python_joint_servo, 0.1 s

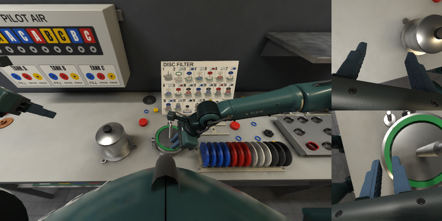R joints 90 37 -114 121 -101 43 -5, 350 -33 106, 1 44 -90, 100 0 1, 17. L joints 133 100 -118 123 -88 81 0, 379 398 271, 38 -18 -91, -42 -91 0, 61. Torso joints 493. Base. Head 0 47. Camera 109 0 560, 68 0 -73, 0 -100 0
right.servo_j([1.578, 0.651, -1.991, 2.112, -1.762, 0.757, -0.089])
right.gripper.move(0.017)
left.servo_j([2.317, 1.742, -2.055, 2.141, -1.533, 1.416, -0.003])
left.gripper.move(0.061)
torso.move(0.493)
base.move(0.000, 0.000, 0.000)
head.move(-0.001, 0.818)

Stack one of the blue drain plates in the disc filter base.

right.servo_j([1.707, 0.637, -2.013, 2.160, -1.678, 0.901, -0.057])
right.gripper.move(0.057)
left.servo_j([2.319, 1.740, -2.052, 2.139, -1.529, 1.421, -0.003])
torso.move(0.491)
